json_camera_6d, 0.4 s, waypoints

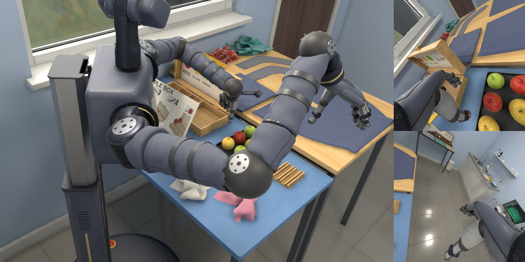R 343 -28 952, -7 80 60, 99 0 11, 96, tips 15 -12 123, 21 106 124, 4 106 125, -13 107 122, -28 104 102. L 144 -71 1659, -8 80 60, -5 60 -80, 67, tips 15 -5 125, 23 -87 125, 6 -87 125, -10 -40 66, -22 -39 60. Base. Camera 1061, 7 -80 -60
{"right": {"position": [0.343, -0.028, 0.952], "rotation": [-0.087, -0.604, 0.792, 0.994, 0.004, 0.111], "gripper": 0.096, "thumb": [0.015, -0.012, 0.123], "index": [0.021, 0.106, 0.124], "middle": [0.004, 0.106, 0.125], "ring": [-0.013, 0.107, 0.122], "little": [-0.028, 0.104, 0.102]}, "left": {"position": [0.144, -0.071, 1.659], "rotation": [0.996, 0.092, 0.005, -0.052, 0.600, -0.799], "gripper": 0.067, "thumb": [0.015, -0.005, 0.125], "index": [0.023, -0.087, 0.125], "middle": [0.006, -0.087, 0.125], "ring": [-0.010, -0.040, 0.066], "little": [-0.022, -0.039, 0.060]}, "base": [0.000, 0.000, 0.000]}

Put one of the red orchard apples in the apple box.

{"right": {"position": [0.343, -0.028, 0.952], "rotation": [-0.087, -0.604, 0.792, 0.994, 0.004, 0.112], "gripper": 0.096, "thumb": [0.015, -0.012, 0.123], "index": [0.021, 0.106, 0.124], "middle": [0.004, 0.106, 0.125], "ring": [-0.013, 0.107, 0.122], "little": [-0.028, 0.104, 0.102]}, "left": {"position": [0.186, -0.030, 1.660], "rotation": [0.996, 0.088, 0.002, -0.052, 0.600, -0.798], "gripper": 0.067, "thumb": [0.015, -0.005, 0.125], "index": [0.023, -0.088, 0.125], "middle": [0.006, -0.088, 0.125], "ring": [-0.010, -0.040, 0.066], "little": [-0.021, -0.039, 0.060]}, "base": [0.000, 0.000, 0.000]}
